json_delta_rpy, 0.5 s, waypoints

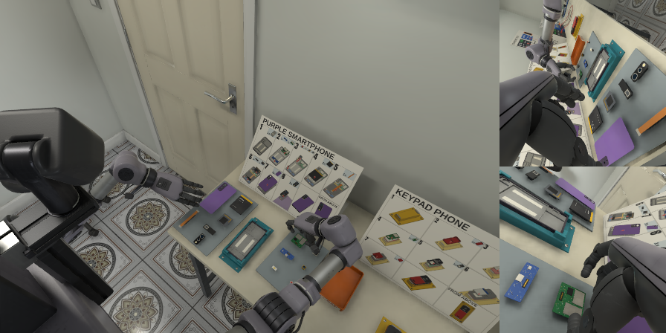R 646 -193 39, 0 2 -100, 20 98 2, 31, tips 15 14 112, 24 77 111, 5 44 75, -11 40 66, -27 37 59. L 469 190 143, 57 -1 -82, -10 99 -8, 96, tips 15 12 123, 26 -105 124, 5 -106 125, -16 -106 122, -40 -102 103. Base. Camera 142 -369 1021, 50 41 -76, 64 -77 1

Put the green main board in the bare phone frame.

{"right": {"position": {"x": 1.7, "y": 0.1, "z": -8.0}, "rotation": {"roll": -0.1, "pitch": -0.2, "yaw": -0.1}, "thumb": {"thumb_x": -0.1, "thumb_y": 0.7, "thumb_z": -3.0}, "index": {"index_x": -0.2, "index_y": 0.1, "index_z": -0.9}, "middle": {"middle_x": 0.0, "middle_y": 0.0, "middle_z": -0.6}, "ring": {"ring_x": 0.0, "ring_y": 0.0, "ring_z": 0.5}, "little": {"little_x": 0.1, "little_y": -0.2, "little_z": 0.4}}, "left": {"position": {"x": -0.2, "y": -0.1, "z": -0.2}, "thumb": {"thumb_x": -0.1, "thumb_y": 0.0, "thumb_z": 0.0}, "index": {"index_x": 0.0, "index_y": 0.1, "index_z": 0.0}, "middle": {"middle_x": 0.0, "middle_y": 0.1, "middle_z": 0.0}}, "base": {"forward": 0.0, "left": -0.1, "turn_left": 0.0}}
